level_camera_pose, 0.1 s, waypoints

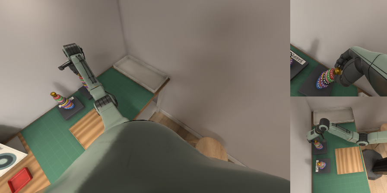R -493 566 563, -1 100 0, -76 -1 64, 21, tips 16 34 148, 31 74 150, 8 74 150, -13 48 76. Base. Camera 780, 0 84 54, 100 0 0
R377641391499600500424499564021t500500500i500500500m500500500r500500500 B500500500

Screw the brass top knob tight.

R377642391500600500444500583006t506521494i499492497m499488495r500500497 B501500501
